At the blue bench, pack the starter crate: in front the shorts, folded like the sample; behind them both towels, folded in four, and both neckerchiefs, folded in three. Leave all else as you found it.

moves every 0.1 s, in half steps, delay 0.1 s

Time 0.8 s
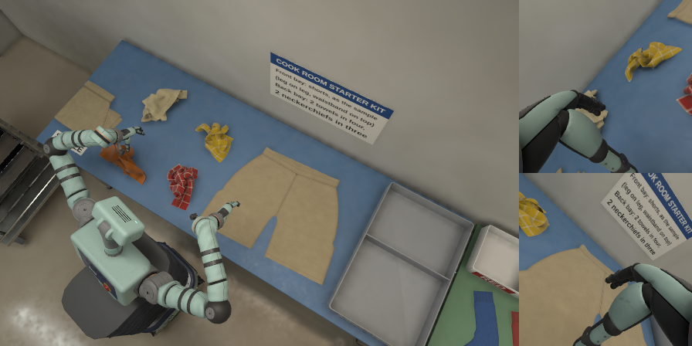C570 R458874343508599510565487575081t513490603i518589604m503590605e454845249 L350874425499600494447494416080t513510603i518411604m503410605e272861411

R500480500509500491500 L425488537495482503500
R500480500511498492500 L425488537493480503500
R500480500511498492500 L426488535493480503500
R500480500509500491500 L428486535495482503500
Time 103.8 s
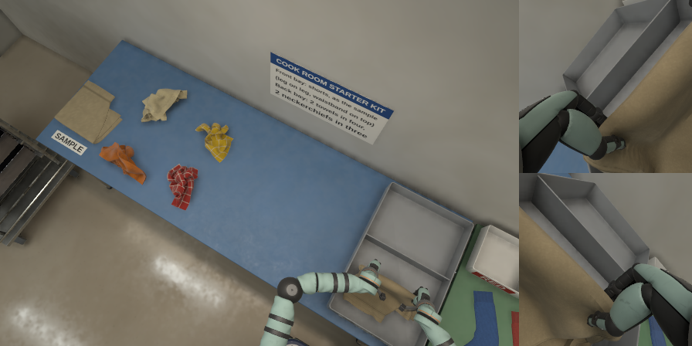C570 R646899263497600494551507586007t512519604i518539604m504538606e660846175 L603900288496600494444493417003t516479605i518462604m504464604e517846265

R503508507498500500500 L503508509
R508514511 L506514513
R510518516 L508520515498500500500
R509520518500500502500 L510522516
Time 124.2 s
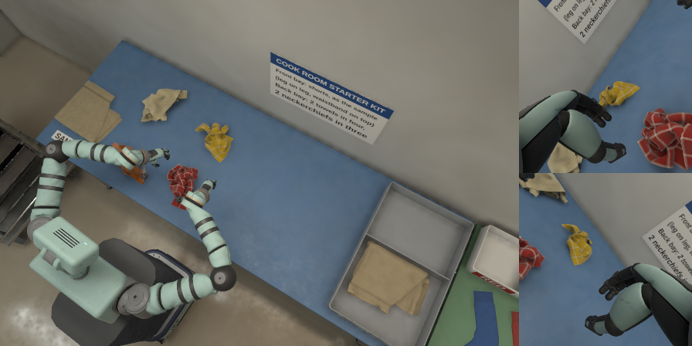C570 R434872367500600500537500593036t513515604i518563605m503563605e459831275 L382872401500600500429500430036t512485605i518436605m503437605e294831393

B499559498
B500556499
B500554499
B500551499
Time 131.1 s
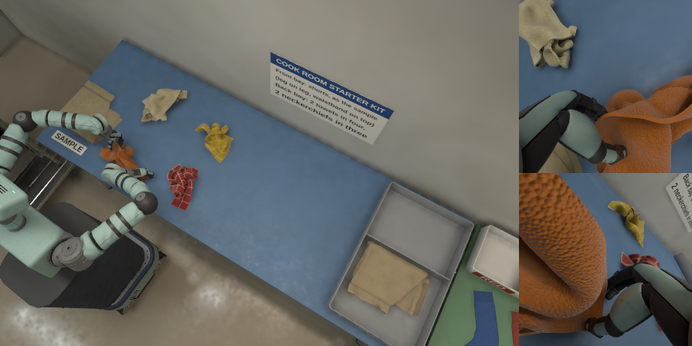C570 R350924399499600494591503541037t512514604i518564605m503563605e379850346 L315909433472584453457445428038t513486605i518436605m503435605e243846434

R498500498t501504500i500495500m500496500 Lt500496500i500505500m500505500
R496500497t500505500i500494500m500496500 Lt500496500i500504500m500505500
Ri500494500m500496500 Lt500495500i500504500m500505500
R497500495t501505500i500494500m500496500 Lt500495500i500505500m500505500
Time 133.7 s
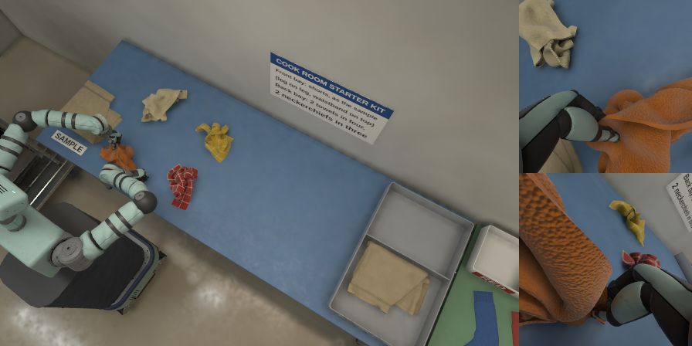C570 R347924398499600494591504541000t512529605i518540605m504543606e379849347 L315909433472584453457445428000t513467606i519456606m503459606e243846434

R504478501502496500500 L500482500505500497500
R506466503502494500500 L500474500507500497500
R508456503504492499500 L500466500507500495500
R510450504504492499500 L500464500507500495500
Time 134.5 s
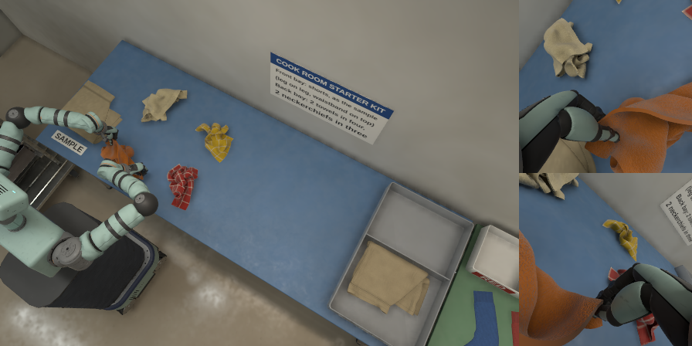C570 R351907401499600498587502550000t512530605i518540605m504543606e383839341 L316897434477590462453456423000t513467606i519456606m503459606e240838435

R511452506502492498500 L502464502509500495500
R509452507502490500500 L502462502509500495500
R509452507502490500500 L502462502507500495500
R511452508502488500500 L502462502507502495500
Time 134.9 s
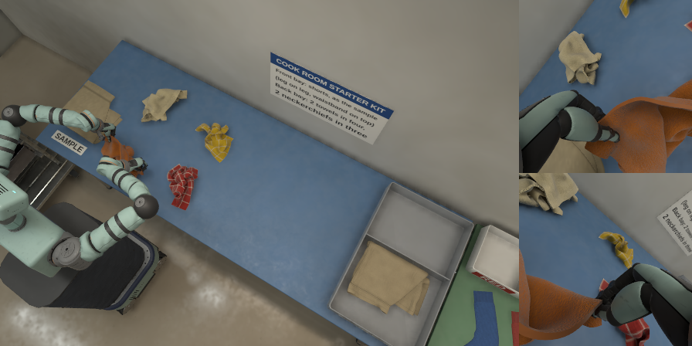C570 R354897403500600500583500556000t512530605i518540605m504543606e385834338 L317889436481593468452463421000t513467606i519456606m503459606e238833434

R513452508502486500500 L502464502507504495500
R511452510500484498500 L502464502507506495500
R511452510500484498500 L503462505507506495500
R513452510502484500500 L503464505507504493500
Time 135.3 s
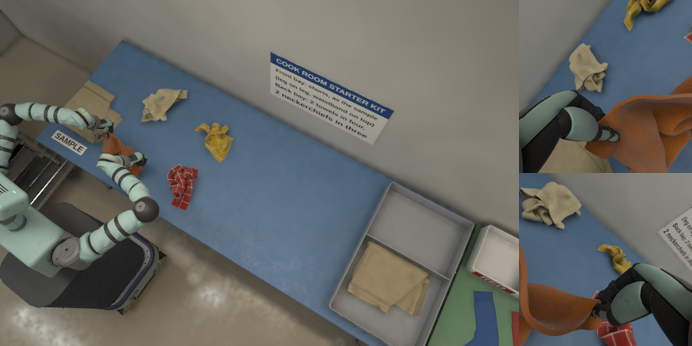C570 R356887405500600500576500566000t512530604i518540605m504543606e387830333 L317882437483595473447469421000t513467606i519456606m503459606e237830434

R512454512500484500500 L501464504507504493500
R512454512500484500500 L501462504507506495500
R513454510500484500500 L503462505507506495500
R513452510502484500500 L503462505507504493500
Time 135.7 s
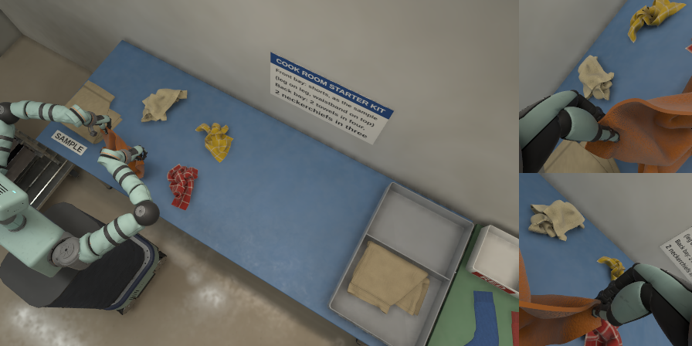C570 R359878408500600500568500573000t512531604i518540605m504543606e388828331 L318875438486597479444475421000t513467606i519456606m503459606e236827434

R513452510502484500500 L501462504507504493500
R511452508500484500500 L501460504509506493500
R511452508500484500500 L501460504509506495500
R509452507500484500500 L502460502507504495500
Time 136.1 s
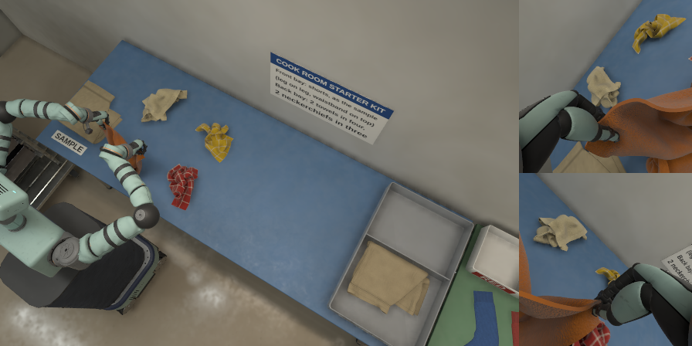C570 R362868410500600500558500581000t512532604i518540605m504540604e389826328 L319867440490598485440482422000t513467606i519456606m503459606e234825433

R507452505500486500500 L502458502505504495500
R505452505500488500500 L500456502505504495500
R505452505502490500500 L500456502507504497500
R506450503502492498500 L500454500507502497500
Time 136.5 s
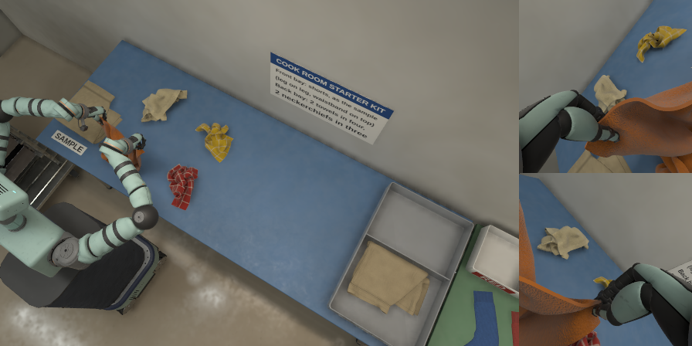C570 R364858412500600500549500587000t512532604i518540605m504540604e389824326 L320858441493599489437488424000t513467606i519456606m503459606e233821432

R508450503500494500500 L500452500505502497500
R506450503500492500500 L500452502505502497500
R506450503500492500500 L500452502505502497500
R506450503500492500500 L500450500505504497500
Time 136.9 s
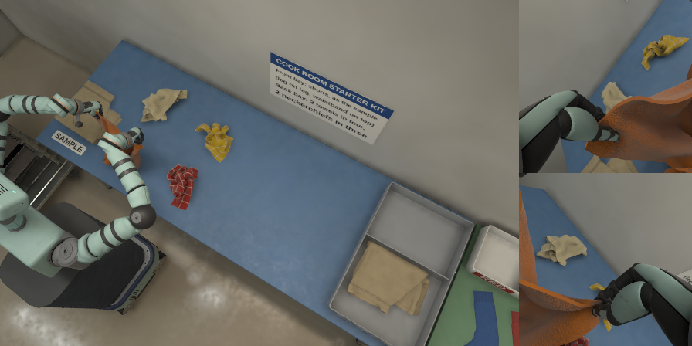C570 R366848413500600500544500590000t512532604i518540605m504540604e388820326 L320849442495600493435492424000t513467606i519456606m503459606e233817431

R506450503500492498500 L500448500505504497500
R504450501500492498500 L500448500505502497500
R504448501500492500500 L500448498505502497500
R504450501500492500500m500493496 L498448498505502497500
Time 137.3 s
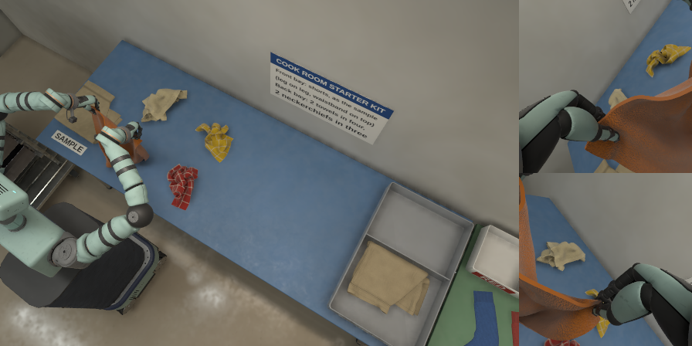C570 R367837414500600500538500592000t512532604i518540605m504535601e386817326 L321838443498600496433496426000t513467606i519456606m503459606e233813429

R502452500500492500500 L498448500505502497500
R500460500502494500500 L498456500505502497500
R500470498502496500500m500496497 L498468498504502499500
R500482498 L498482498
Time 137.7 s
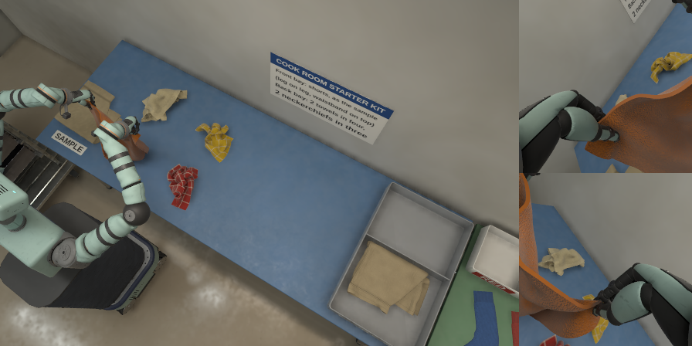C570 R368828414500600500533500594000t512532604i518540605m504535601e384813328 L321828443500600500432500427000t513467606i519455606m503459606e234808427

hold
L498496498
hold
hold
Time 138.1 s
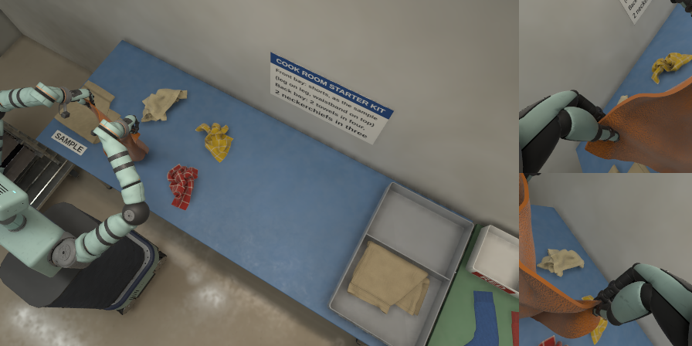C570 R368827415500600500533500594000t512532604i518540605m504535601e384813328 L321827443500600500432500427000t513467606i519455606m503459606e234808427

hold
hold
R497498495
hold
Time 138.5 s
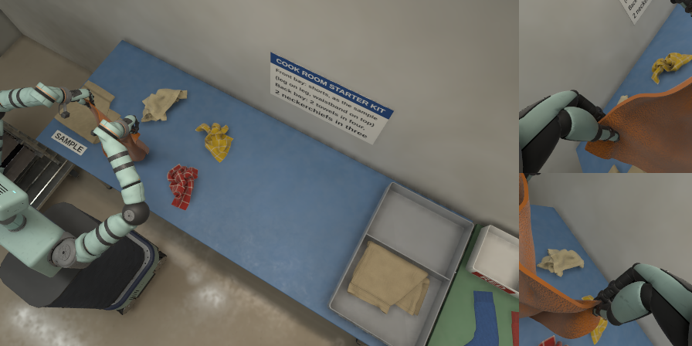C570 R368827414500600500533500594000t512532604i518540605m504535601e384813328 L321827443500600500432500427000t513467606i519455606m503459606e234808427

R498496498
hold
hold
hold
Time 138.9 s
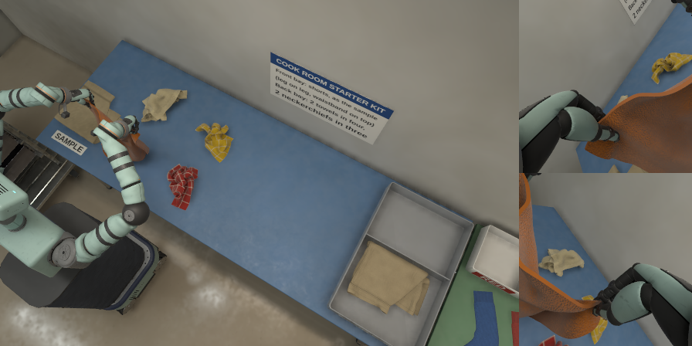C570 R368827414500600500533500594000t512532604i518540605m504535601e384813328 L321827443500600500432500427000t513467606i519455606m503459606e234808427

hold
hold
hold
hold
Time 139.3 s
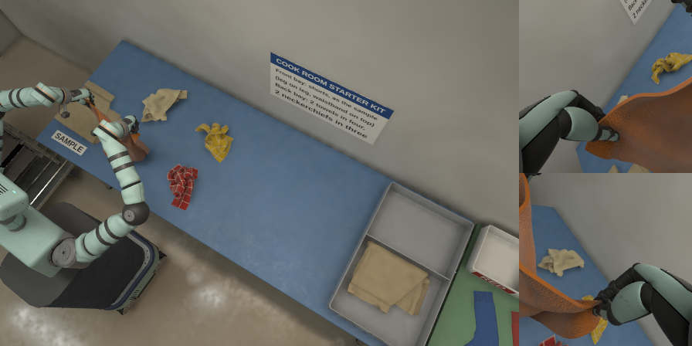C570 R368827414500600500533500594000t512532604i518540605m504535601e384813328 L321827443500600500432500427000t513467606i519455606m503459606e234808427

hold
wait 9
L496496497
R496488497500500498500 L494488497502500498500
R495476495503500496500 L492476497505500497500
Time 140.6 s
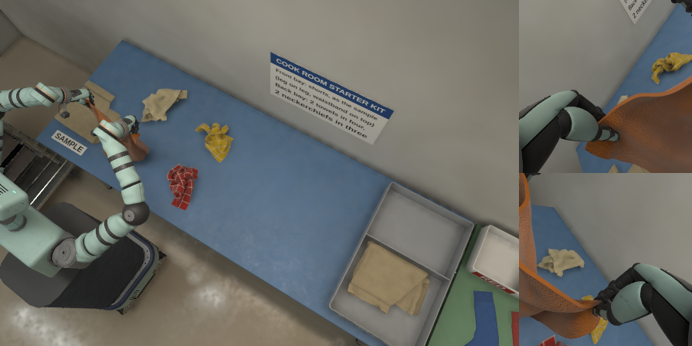C570 R368827414500600500533500594000t512532604i518540605m504535601e384813328 L321827443500600500432500427000t513467606i519455606m503459606e234808427

R495464493507500497500 L490464496507500495500
R493454491509500495500 L488456496507500495500
R493452491509502495500 L486452496509498495500
R495452491509502495500 L486452496509498495500
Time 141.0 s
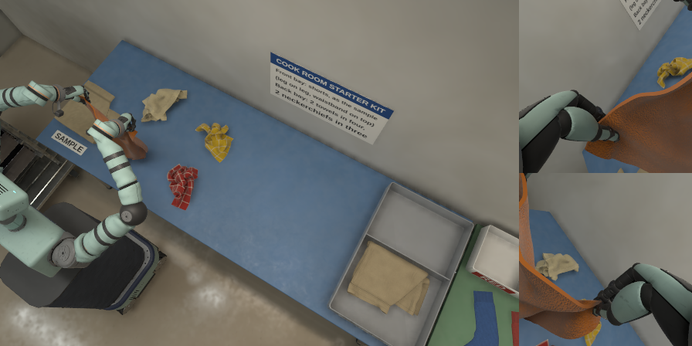C570 R367819413503600505533494594000t512532604i518540605m504535601e383810327 L319819443503600505432506427000t513466606i519455606m503459606e233806426

R495452491509502493500 L489452494509500493500
R495452491509502493500 L488452496509500493500
R495452493509500495500 L486452496509498495500
R493452493511500496500 L486454496509498495500
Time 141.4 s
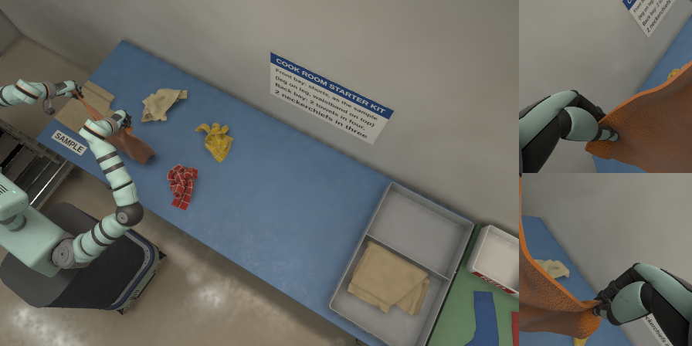C570 R367808412508599513534486593000t512532604i518540605m504535601e381805325 L316808442507599513433515427000t513466606i519455606m503459606e231801423

R493454491511502496500 L486452496509498493500
R495452491509502495500 L486452496509498493500
R495452491509500493500 L488452496509500495500
R493452491509500493500 L488454496509500495500
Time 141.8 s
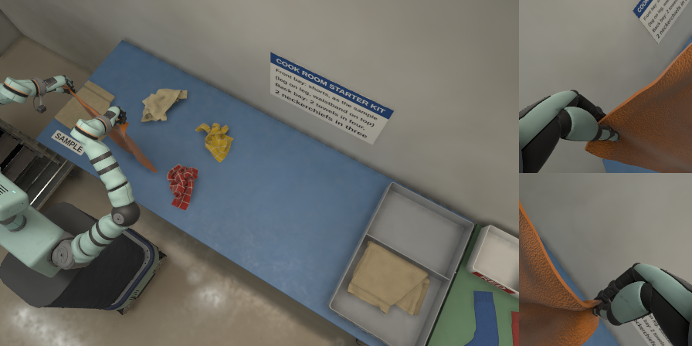C570 R366799411511598519534479592000t512533604i518540605m504535601e379802325 L314799442511598519435522427000t513466606i519455606m503459606e229798422

R495452491509502495500 L488454496509498493500
R495454493509502495500 L486454496509498493500
R495464493507500495500 L488462496507500495500
R495474495505500497500 L492472497505500497500
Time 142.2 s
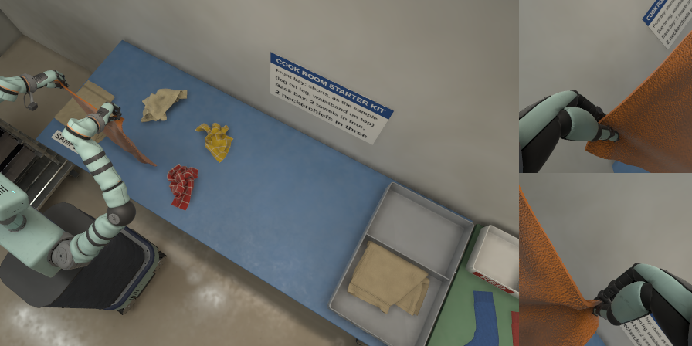C570 R366790410515596525534471590000t512533604i518540605m504535602e377799324 L312789442515596525436529428000t513466606i519455606m503459606e229795419

R496484497 L496484497
hold
hold
hold
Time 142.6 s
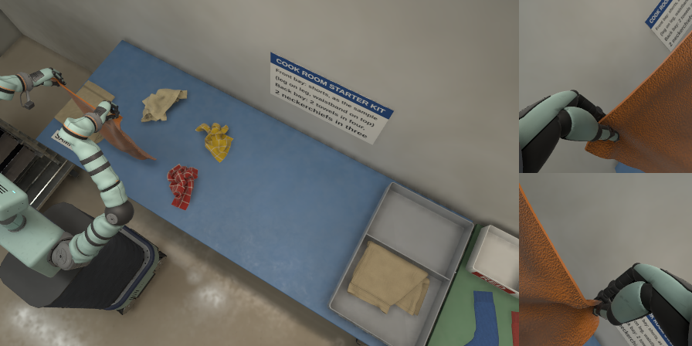C570 R365787410516595526533470589000t512533604i518540605m504535602e376798324 L312787442516595526437530429000t513466606i519455606m503459606e229794419

hold
R499496496
hold
hold
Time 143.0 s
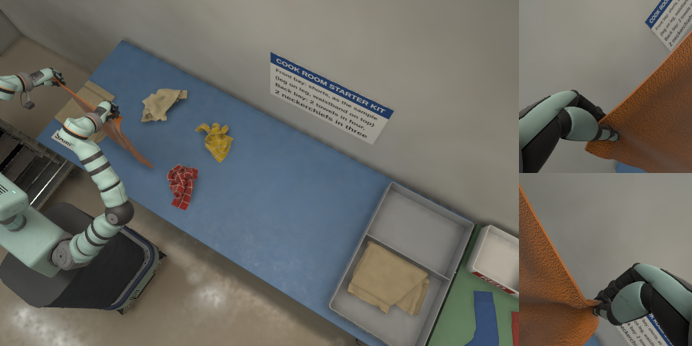C570 R365787410516595526533470589000t512533604i518540605m504535602e376798324 L312787442516595526437530429000t513466606i519455606m503459606e229794419

hold
hold
hold
hold
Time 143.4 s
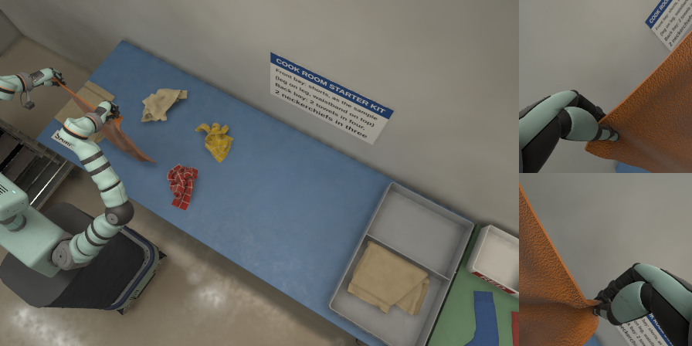C570 R365787410516595526533470589000t512533604i518540605m504535602e376798324 L312787442516595526437530429000t513466606i519455606m503459606e229794419

hold
hold
hold
B500495500
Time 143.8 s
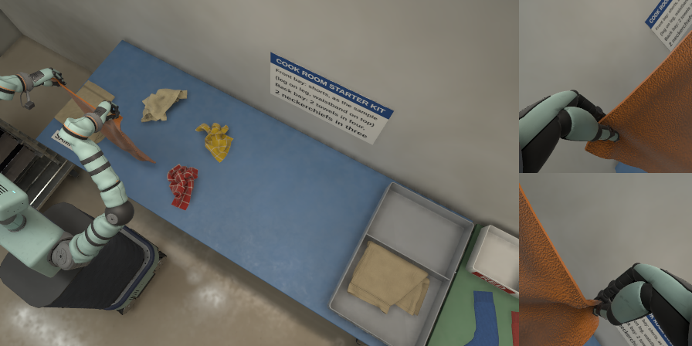C570 R365787410516595526533470589000t512533604i518540605m504535602e376798324 L312787442516595526437530429000t513466606i519455606m503459606e229794419

B501488501
B502480501
B502473501
B502466502
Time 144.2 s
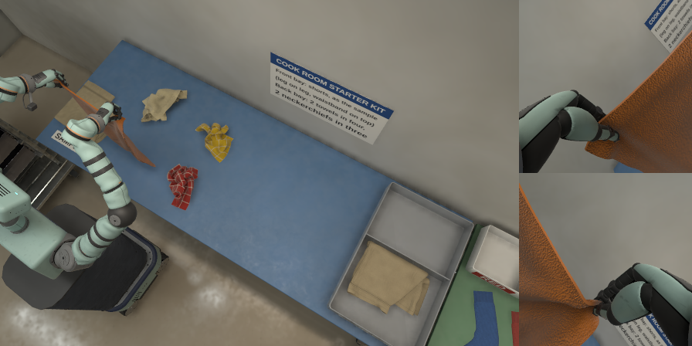C570 R369787408516595526533470589000t512533604i518540605m504535602e380798322 L316787440516595526437530428000t513466606i519455606m503459606e233794416

R505498493502500500500 B503461502
B503455502
B503449503
B504444503
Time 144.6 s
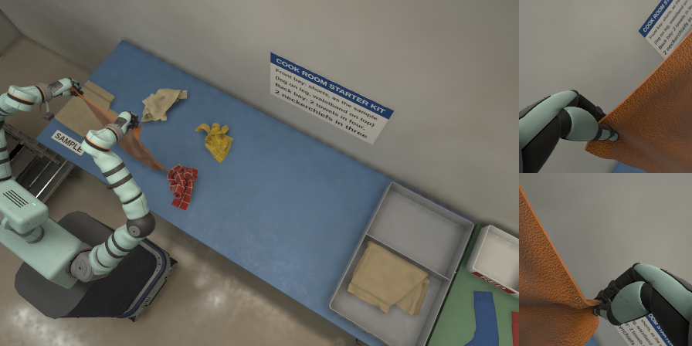C570 R388787398516595527532469590000t512533604i518540605m504535602e400798312 L334787429516595526438530428000t513466606i519455606m503459606e252794404

B504440503
R507498493 B504437503
B505434503
B505432504
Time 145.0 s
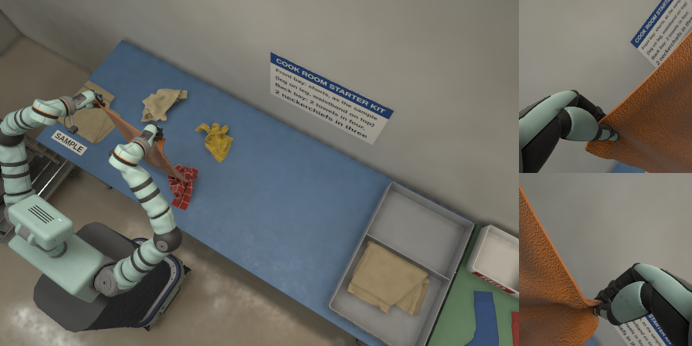C570 R412787385515595527532469590000t512533604i518540605m504535602e425798299 L358787416515595527438530427000t513466606i519455606m503459606e275794391

B505430504
B505430504
B505430504
B505431503
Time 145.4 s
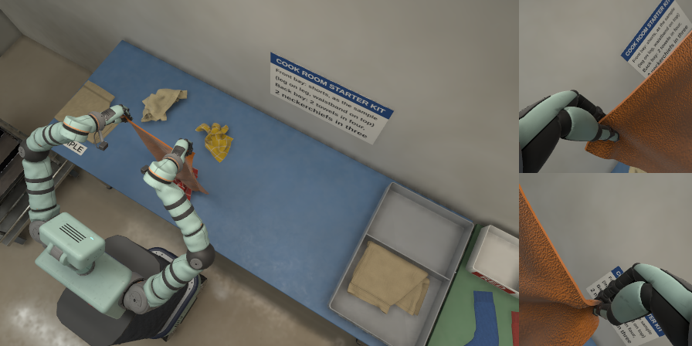C570 R435787373515595527531469590000t512533604i518540605m504535601e445798289 L381787404515595527439530427000t513466606i519455606m503459606e295794379

B505432503
B505434503
B504438503
B504442503
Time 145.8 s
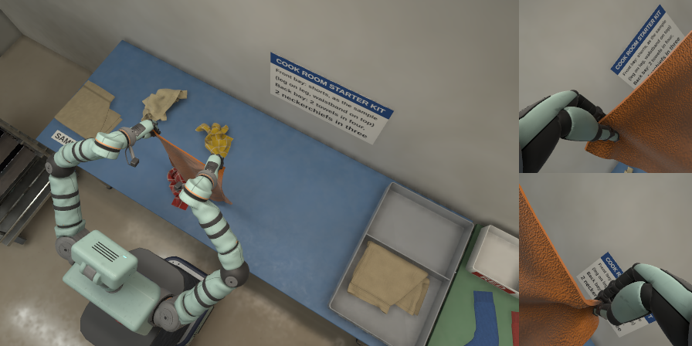C570 R464787359514595527530469590000t512533604i518540605m504535601e478798274 L409787389515595527440530426000t513466606i519455606m503459606e327794362

B504445503
B503450503
B503456503
B503463502
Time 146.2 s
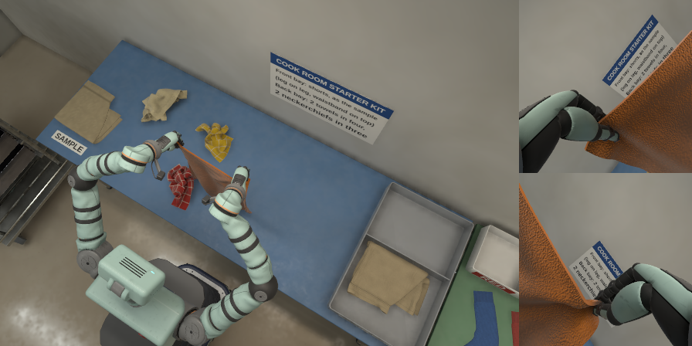C570 R482787350514595528529469591000t512533604i518540605m504535601e493798266 L426787380514595527440530426000t513466606i519455606m503459606e342794353

B502469501
B501475501
B501482501
B501489501
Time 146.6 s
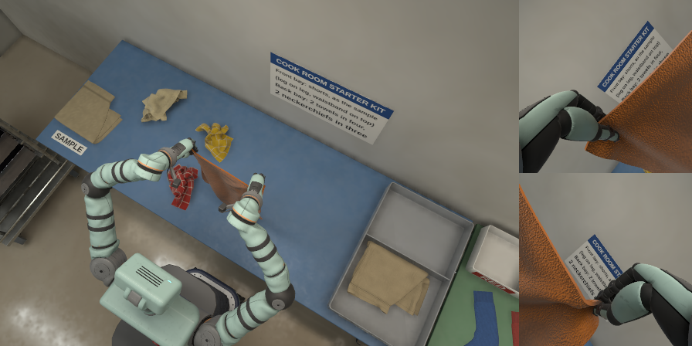C570 R492787345514595528528469591000t512533604i518540605m504535601e506798261 L437787374514595527441530425000t513466606i519455606m503459606e354794347

hold
hold
hold
hold
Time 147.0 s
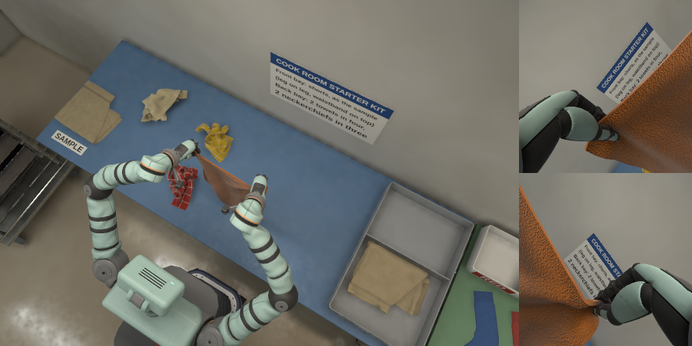C570 R493787344514595527528469591000t512533604i518540605m504535601e509798260 L438787374514595527441530425000t513466606i519455606m503459606e356794346

hold
hold
hold
hold
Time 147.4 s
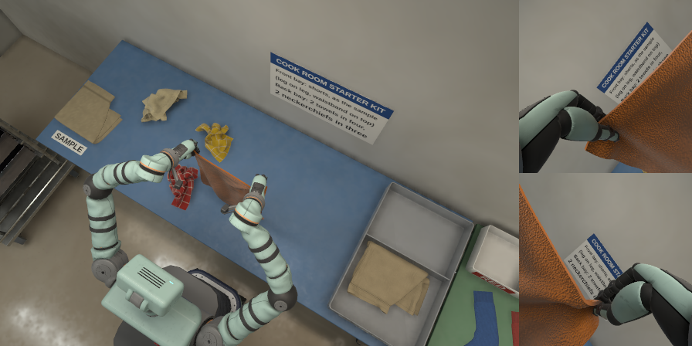C570 R494787344514595528528469591000t512533604i518540605m504535601e509798259 L438787374514595527441530425000t513466606i519455606m503459606e356794346

hold
hold
hold
hold
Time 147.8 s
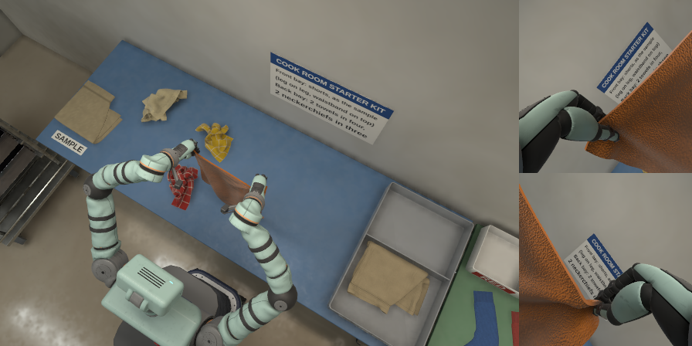C570 R493787345514595527528469591000t512533604i518540605m504535601e509798259 L438787374514595527441530425000t513466606i519455606m503459606e356794346

hold
hold
hold
hold
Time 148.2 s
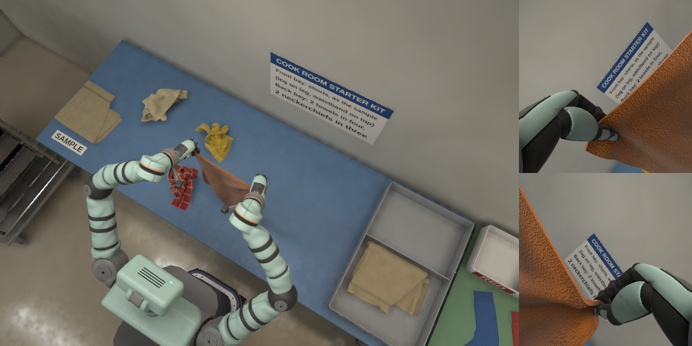C570 R493787344514595528528469591000t512533604i518540605m504535601e509798259 L438787374514595527441530425000t513466606i519455606m503459606e356794346

hold
hold
hold
R509500509 L508500511
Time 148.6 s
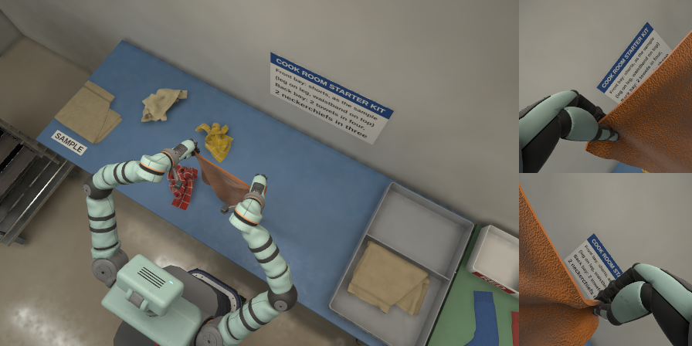C570 R493787344514595527528469591000t512533604i518540605m504535601e509798259 L438787374514595527441530425000t513466606i519455606m503459606e356794346

R520502525502500498500 L522506528502500498500
R532506541502502498500 L535512546504502499500
R539508551504502499500 L542514555504502499500
R541512549505502497500 L542516555505502497500
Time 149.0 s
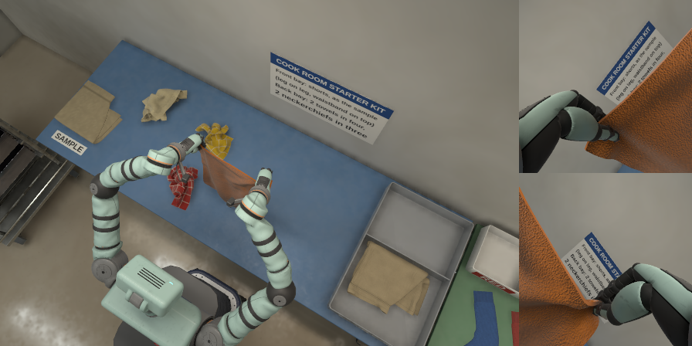C570 R499788352515595528529468590000t512533604i518540605m504535601e508799263 L444789382515595528440531426000t513466606i519455606m503459606e361797347

R538510544505502497500 L539514551505502497500
R533508537505502497500 L534512544505502497500
R527510533505502497500 L530514539507502497500
R524512530507502497500 L527516535507502497500
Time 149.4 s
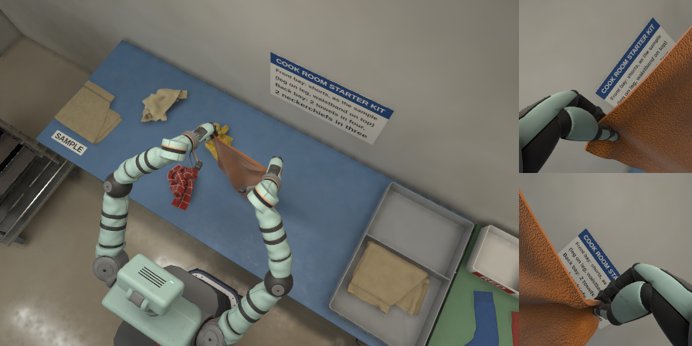C570 R507791362517594530529466589000t512533604i518540605m504535601e506803269 L453793393517594530440534428000t513466606i519455606m503459606e370801349

R524512528 L525516532505500497500
R521512523504502499500 L522516528505500497500
R517512519505504497500 L517514523505502497500
R512514514505504497500 L514516516505502497500
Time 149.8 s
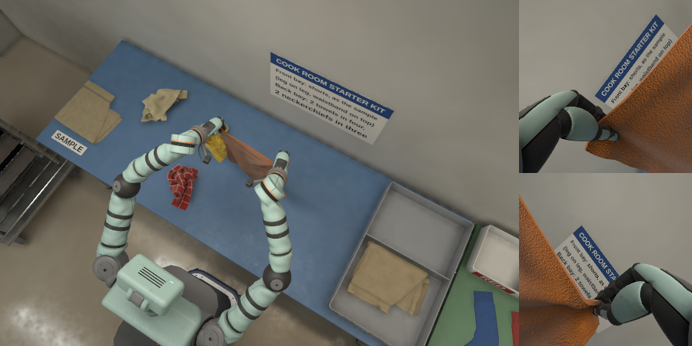C570 R513795369519592533530462588000t512533604i518540605m504535601e505805273 L459797401519593533440537430000t513466606i519455606m503459606e376804349

R508514511504502499500 L510516512505502497500
R505512507504502499500 L505514507505502497500
R502514502505502497500 L504516503505502497500
R498516498502500498500 L498516500502502498500
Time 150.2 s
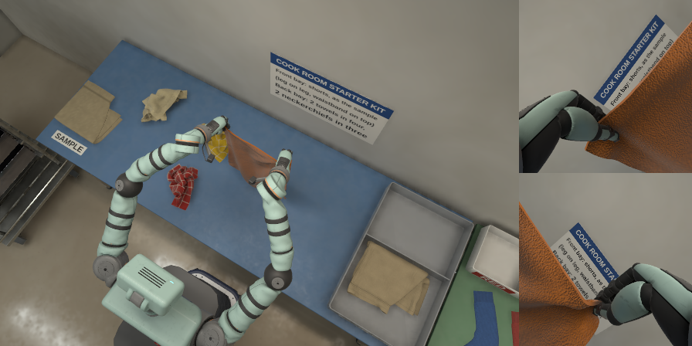C570 R515799372522591536531459586000t512533604i518540605m504535602e506809274 L461802404522591536439541432000t513466606i519455606m503459606e376808351

R497514493500500502500 L495516493
R494514487498500502500 L492518489498500502500
R489518482496500501500 L488518484495500503500
R487518480495500503500 L489516480495500503500
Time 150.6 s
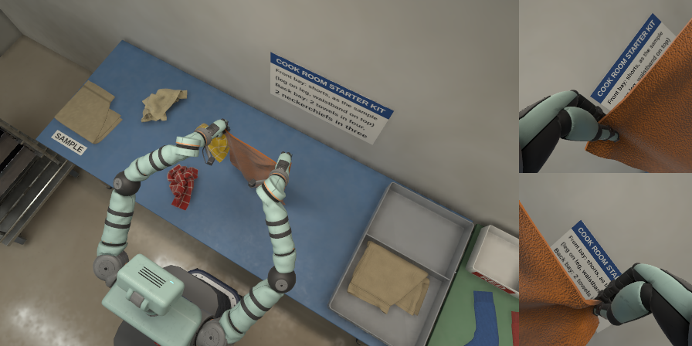C570 R514803370521591535531460586000t512533604i518540605m504535602e509810273 L460806403521591535439540432000t513466606i519455606m503459606e374810353

R487516480 L487516480496500501500
R487516480497500504500 L487516480496500501500
R487516478495500503500t506533481 L487518480496500501500
R487516478496500501500 L485516479495500503500
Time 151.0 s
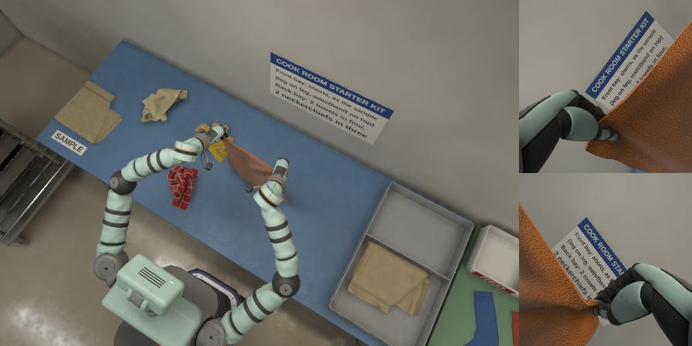C570 R512807366519593533533463587000t512533604i518540605m504535602e512812269 L458810399520593532438537431000t513466606i519455606m503459606e370811354

R487516478496500501500 L485516477e484496501
R485516477495500503500 L486516475498500502500e483500503
R484516475495500503500 L486516475496500501500e485504504
R484516475e509500483 L484516475495500503500e487502504
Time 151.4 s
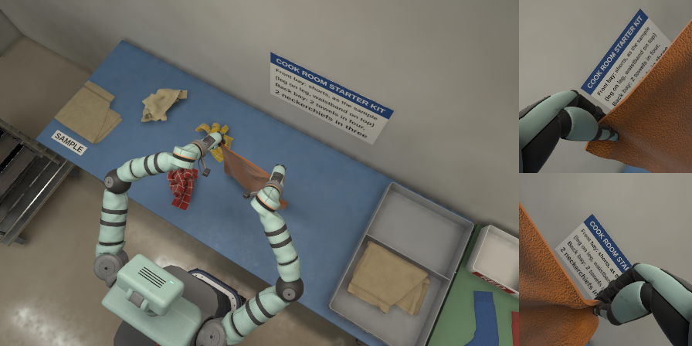C570 R509812361517594529533466588000t512533604i518540605m504535602e516813265 L455815393518594530438534430000t513466606i519455606m503459606e364811355

R486518475496500501500 L484518473495500503500
R484518473495500503500 L484516475496500501500
R484520473495500503500 L484520475496500501500
R484520475495500503500 L484520475495500503500
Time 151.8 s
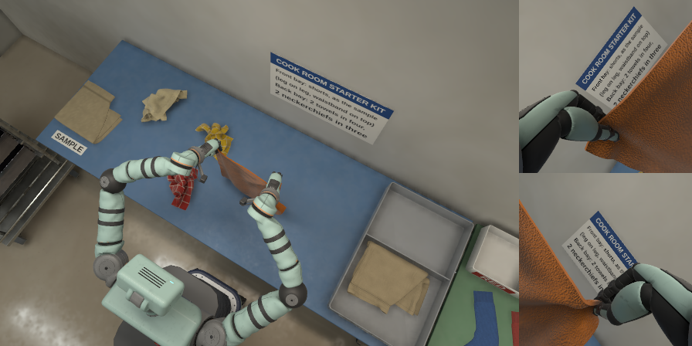C570 R506817356516595527534469589000t512533604i518540605m504535601e518813261 L452820388516595527437531429000t513466606i519455606m503459606e360812356

R484520475495500503500 L484520473495500503500
R484520473495500503500 L484522473495500503500
R484520473495500503500 L484522473495500503500
R484522473495500503500 L484522473495500503500
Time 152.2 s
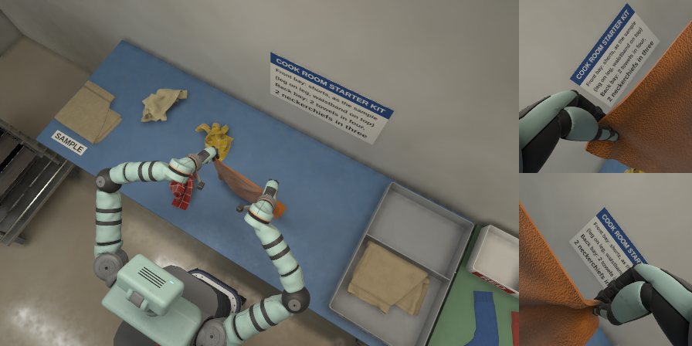C570 R502823350514596524534473590000t512533604i518540605m504535601e520814257 L449826383514596524437527428000t513466606i519455606m503459606e356812356

R484524473495500503500 L484524475495500503500
R484524475495498503500 L484524475495502503500
R484524475493500503500 L484524473494502501500
R482524473 L484524473494500501500
